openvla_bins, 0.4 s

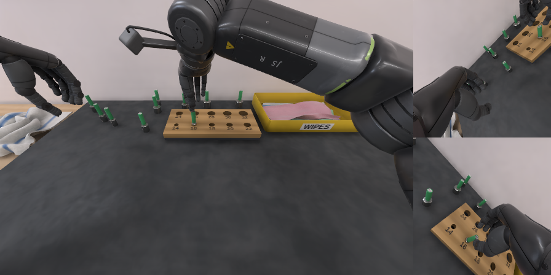R -46 -98 397, 1 71 70, -25 -68 69, 26, tips 15 26 124, 21 67 125, 4 67 125, -13 68 122, -28 69 109. L -309 -73 301, 0 73 68, -20 67 -72, 31, tips 15 -24 124, 21 -70 125, 4 -70 126, -13 -70 122, -28 -73 109. Base. Head 0 22. Camera 305, 0 -73 -68

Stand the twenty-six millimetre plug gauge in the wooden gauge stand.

125 128 131 128 128 128 68 128 128 128 128 128 128 128 128 128 128 128 128 128 128 128 125 128 131 128 128 128 83 128 128 128 128 128 128 128 128 128 128 128 128 128 128 128 154 173 127 128 128
